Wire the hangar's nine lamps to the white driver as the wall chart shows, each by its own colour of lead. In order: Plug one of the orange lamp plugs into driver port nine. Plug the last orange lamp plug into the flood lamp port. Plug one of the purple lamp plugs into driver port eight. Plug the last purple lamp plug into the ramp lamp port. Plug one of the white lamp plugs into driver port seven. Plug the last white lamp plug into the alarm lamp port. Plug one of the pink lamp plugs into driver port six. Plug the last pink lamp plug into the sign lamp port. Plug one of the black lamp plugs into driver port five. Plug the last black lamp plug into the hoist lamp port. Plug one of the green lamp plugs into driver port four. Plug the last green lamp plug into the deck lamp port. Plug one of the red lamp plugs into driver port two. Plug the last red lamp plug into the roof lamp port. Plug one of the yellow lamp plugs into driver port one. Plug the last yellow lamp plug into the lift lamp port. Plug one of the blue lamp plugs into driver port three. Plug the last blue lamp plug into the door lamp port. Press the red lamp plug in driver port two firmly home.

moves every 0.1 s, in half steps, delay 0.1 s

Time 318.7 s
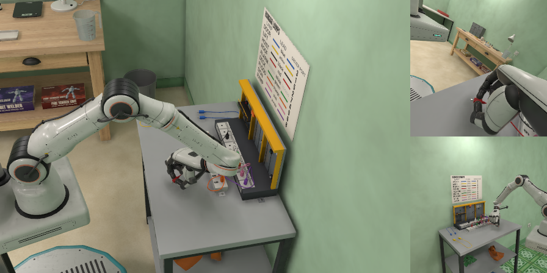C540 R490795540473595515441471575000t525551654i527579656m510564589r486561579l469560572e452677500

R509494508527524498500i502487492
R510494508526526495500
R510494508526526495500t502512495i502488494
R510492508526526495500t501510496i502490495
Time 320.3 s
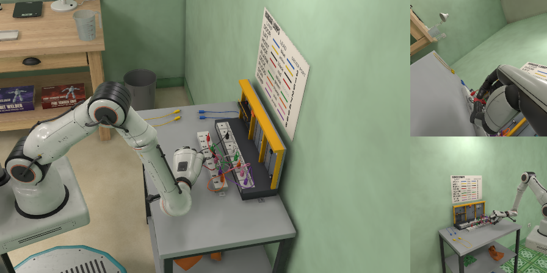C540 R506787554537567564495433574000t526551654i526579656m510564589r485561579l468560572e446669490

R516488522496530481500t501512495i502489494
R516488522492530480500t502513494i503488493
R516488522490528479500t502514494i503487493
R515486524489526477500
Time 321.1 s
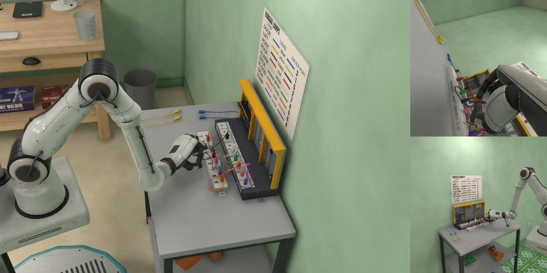C540 R516781562577557530509445583000t526552654i528579657m510564589r485561579l468560572e437661507

R521486527480522479500
R521484527480522479500
R521486527477524481500
R520484529477524481500
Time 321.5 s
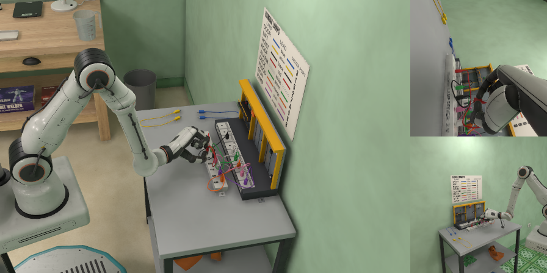C540 R521779566587549510515455588000t526552654i528579657m510564589r485561579l468560572e433661515

R522486529479524483500
R524490532479526485500
R524492532478526489500
R524492532479528492500
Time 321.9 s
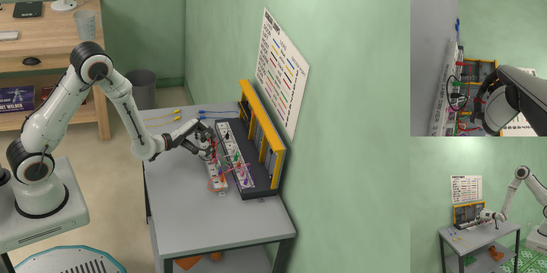C540 R527776570591538485528468590000t526552654i528579657m510564589r485561579l468560572e429662526

R528494532483530494500
R527494534486532497500
R527492534488534499500
R527492534491534504500
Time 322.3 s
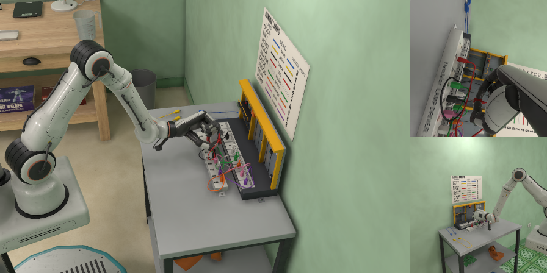C540 R534775576585531456550480584000t526552654i528579657m510564589r485561579l468560572e427668540

R528492532496532509500
R528490532502532511500
R526490530505530513500
R527492528509526516500
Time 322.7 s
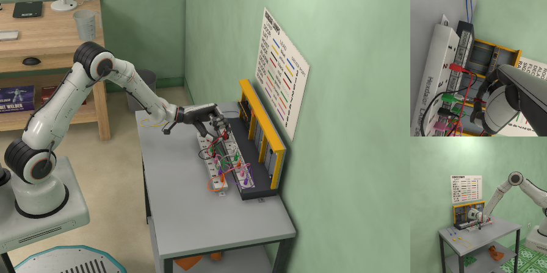C540 R538775580570534438569486571000t526552654i528579657m510564589r485561579l468560572e427673546

R526492524511520517500
R521494519511516515500t503513494i501486492
R516500514510512512500
R510506508506508509500t503511495i502488493
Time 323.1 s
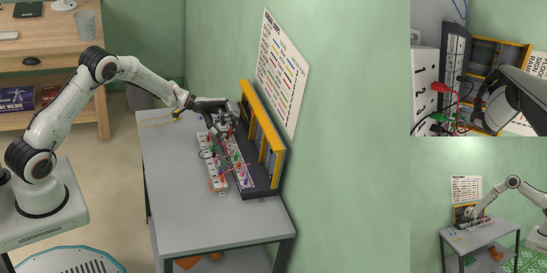C540 R543775585553546429582492556000t526552654i527579657m510564589r485561579l468560572e429678549

R505506503t501507497i501493496
R502500500t501505498i501495497
hold
hold
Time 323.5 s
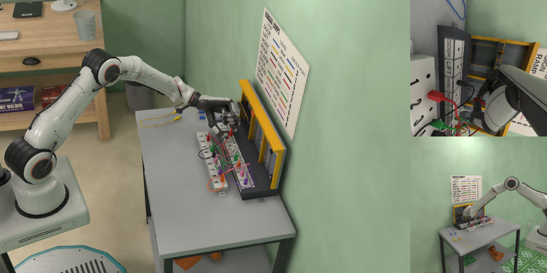C540 R544776587548550428585494553000t527551654i526579656m510564589r485561579l468560572e430681550

R498498498502500500500i501494497
hold
hold
hold
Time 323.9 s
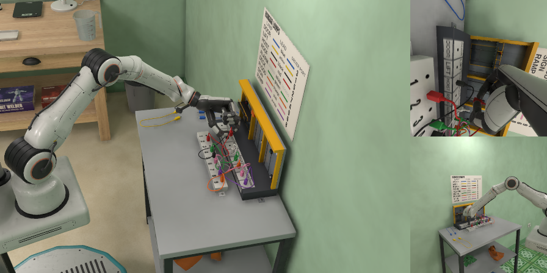C540 R544776587548551429585494553000t527551654i526579656m510564589r485561579l468560572e430680550

hold
R500512498495500503500t500507497i501493497
R500528498490500508500t500508496i501492496
R500534498490500510500t501509496i502491495
